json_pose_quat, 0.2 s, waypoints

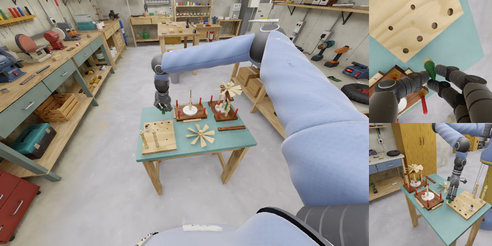R 860 -9 121, 34 3 -94, 65 72 26, 1, tips 0 -13 175, 15 17 179, -15 4 176. Base. Camera 138 -19 698, 69 -13 -71, -19 -98 0
{"arm": {"position": [0.860, -0.009, 0.121], "rotation": [0.155, 0.368, 0.913, 0.081], "gripper": 0.001, "thumb": [0.000, -0.013, 0.175], "index": [0.015, 0.017, 0.179], "middle": [-0.015, 0.004, 0.176]}, "base": [0.000, 0.000, 0.000]}

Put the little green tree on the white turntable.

{"arm": {"position": [0.892, -0.060, 0.125], "rotation": [0.162, 0.403, 0.897, 0.076], "gripper": 0.000, "thumb": [0.000, -0.008, 0.174], "index": [0.015, 0.007, 0.175]}}
